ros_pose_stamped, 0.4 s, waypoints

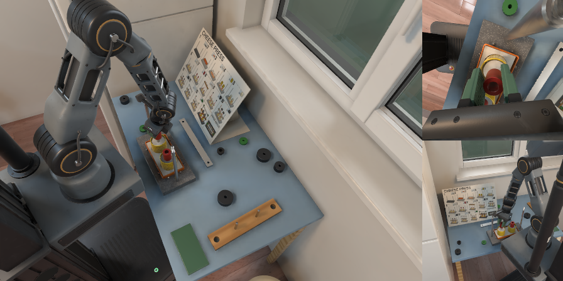R 342 65 144, -10 34 -93, 96 28 0, 28. Base. Camera 44 -526 965, 42 41 -81, 74 -68 3
pose: {position: {x: 0.3419, y: 0.0651, z: 0.1441}, orientation: {x: -0.589, y: -0.788, z: -0.108, w: 0.145}}
gripper: {position: 0.0279}
base: {forward: 0.0000, left: 0.0000, turn_left: 0.000}

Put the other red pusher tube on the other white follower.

pose: {position: {x: 0.3415, y: 0.0648, z: 0.1243}, orientation: {x: -0.590, y: -0.788, z: -0.106, w: 0.139}}
gripper: {position: 0.0011}
base: {forward: -0.0002, left: 0.0000, turn_left: -0.001}
